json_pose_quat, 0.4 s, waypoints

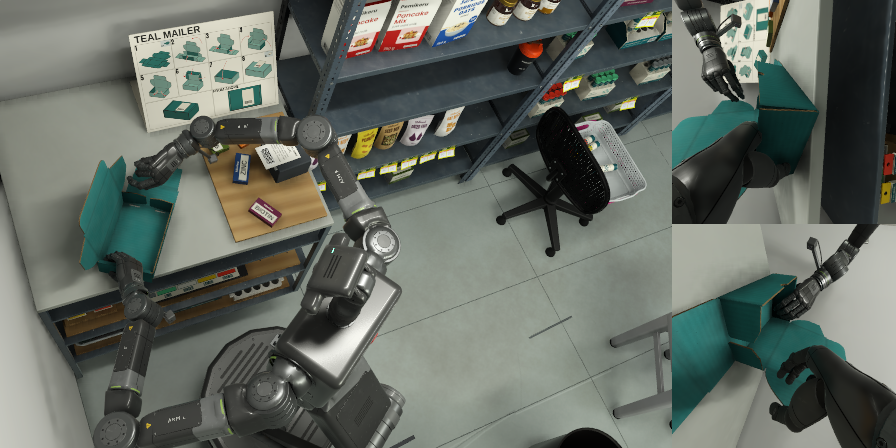R 662 -99 981, 78 38 -50, -44 90 0, 35, tips 15 22 124, 24 72 125, 4 72 125, -10 41 63, -21 40 57. L 545 135 885, 67 19 -72, -38 92 -11, 7, tips 12 -47 123, 21 -70 124, 4 -68 125, -13 -69 122, -27 -71 109. Base. Camera 29 537 2620, 6 -46 -88, -82 -53 22
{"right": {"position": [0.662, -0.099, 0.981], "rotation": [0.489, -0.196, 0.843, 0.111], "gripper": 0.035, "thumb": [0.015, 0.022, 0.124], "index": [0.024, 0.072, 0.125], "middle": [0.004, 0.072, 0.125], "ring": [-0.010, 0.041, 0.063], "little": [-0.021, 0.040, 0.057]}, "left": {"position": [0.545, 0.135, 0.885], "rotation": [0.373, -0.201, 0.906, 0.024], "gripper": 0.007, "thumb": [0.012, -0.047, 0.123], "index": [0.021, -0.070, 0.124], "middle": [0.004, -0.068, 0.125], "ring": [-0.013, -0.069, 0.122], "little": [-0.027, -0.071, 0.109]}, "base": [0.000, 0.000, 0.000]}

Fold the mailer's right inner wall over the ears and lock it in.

{"right": {"position": [0.708, -0.093, 0.991], "rotation": [0.488, -0.176, 0.849, 0.097], "gripper": 0.036, "thumb": [0.015, 0.021, 0.124], "middle": [0.005, 0.073, 0.125], "ring": [-0.010, 0.040, 0.066], "little": [-0.021, 0.039, 0.059]}, "left": {"position": [0.545, 0.137, 0.869], "rotation": [0.381, -0.200, 0.902, 0.042], "gripper": 0.000, "thumb": [0.016, -0.059, 0.118], "index": [0.021, -0.069, 0.125], "middle": [0.004, -0.066, 0.124], "ring": [-0.012, -0.067, 0.122], "little": [-0.027, -0.069, 0.109]}}
